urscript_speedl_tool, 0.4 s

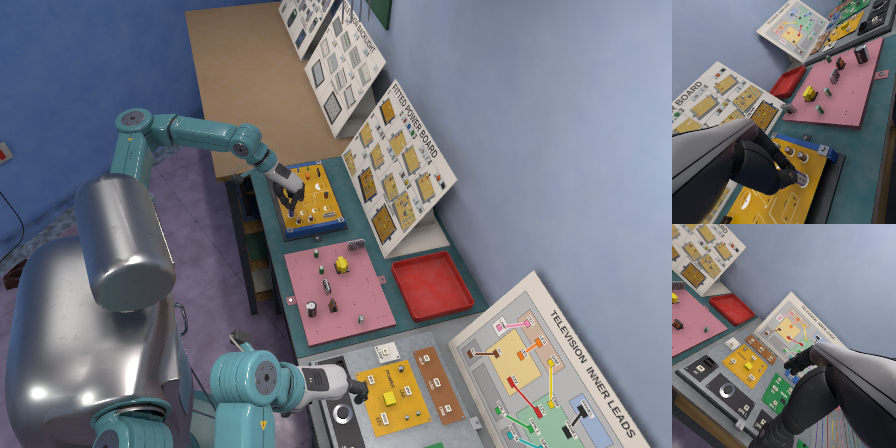R 3 796 295, 0 100 0, 96 0 28, 96, tips 15 -12 123, 21 106 124, 4 106 125. L -89 995 902, 5 100 -1, -97 5 24, 0, tips 15 -40 124, 17 -50 125, 7 -43 67. Base. Camera 1916, 3 76 65, 100 -3 0

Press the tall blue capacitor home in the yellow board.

speedl(in_tool([0.000, 0.000, 0.000, 0.00, 0.00, 0.00]), a=5) # right
rq_move(0) # right
set_thumb([0.000, 0.000, 0.000]) # right
set_index([0.000, 0.000, 0.000]) # right
set_middle([0.000, 0.000, 0.000]) # right
speedl(in_tool([0.000, -0.003, -0.027, 0.00, 0.00, 0.00]), a=5) # left
rq_move(255) # left
set_thumb([0.000, -0.005, -0.003]) # left
set_index([0.000, 0.003, -0.003]) # left
set_middle([0.000, -0.003, 0.000]) # left
set_base([0.000, 0.000, 0.000])
